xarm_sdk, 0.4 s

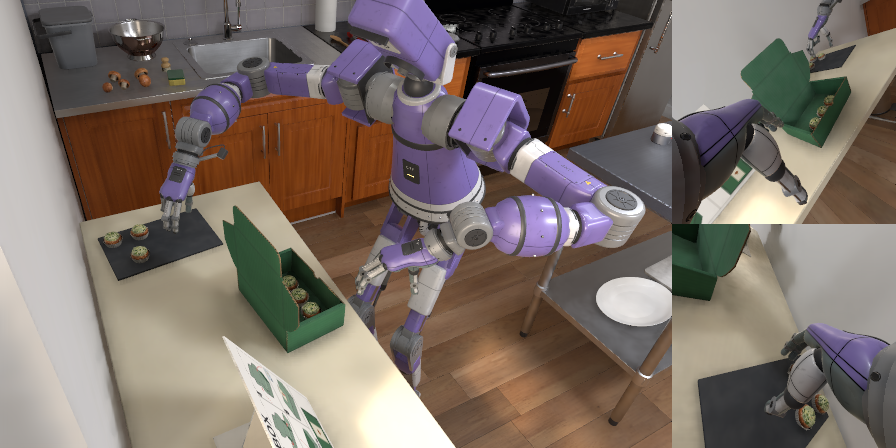R 525 -375 948, 8 -9 -99, 88 47 3, 76, tips 15 1 124, 24 92 125, 6 92 125, -10 40 66. L 417 202 1016, 11 -13 -99, -66 73 -17, 96, tips 15 12 123, 21 -104 125, 4 -106 126, -13 -106 122. Base. Camera 1111 615 1772, -62 -50 -60, -66 75 5
right.set_servo_cartesian([524.8, -374.8, 948.0, 178.2, 6.7, 117.5])
right.set_gripper_position(674)
right.move_thumb(14.7, 1.0, 124.3)
right.move_index(24.0, 92.0, 125.4)
right.move_middle(6.5, 92.2, 124.9)
right.move_ring(-9.9, 40.1, 65.6)
left.set_servo_cartesian([416.6, 201.5, 1016.4, -170.1, -0.2, -138.0])
left.set_gripper_position(850)
left.move_thumb(15.1, 12.4, 123.0)
left.move_index(20.8, -104.0, 124.8)
left.move_middle(3.8, -106.3, 125.6)
left.move_ring(-12.6, -106.4, 121.6)
base.move(0.0, 0.0, 0.0)

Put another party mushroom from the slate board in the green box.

right.set_servo_cartesian([574.7, -455.2, 931.2, 177.3, 10.5, 115.6])
right.move_thumb(14.8, 0.7, 124.3)
right.move_index(24.0, 91.7, 125.4)
right.move_middle(6.4, 92.3, 124.9)
right.move_ring(-9.9, 40.1, 65.7)
left.set_servo_cartesian([416.6, 201.5, 1016.1, -170.1, -0.2, -138.0])
left.move_thumb(15.2, 11.6, 123.0)
left.move_index(20.9, -105.8, 124.0)
left.move_middle(3.7, -106.5, 125.5)
left.move_ring(-12.6, -106.6, 121.5)
base.move(0.1, 0.1, 0.0)
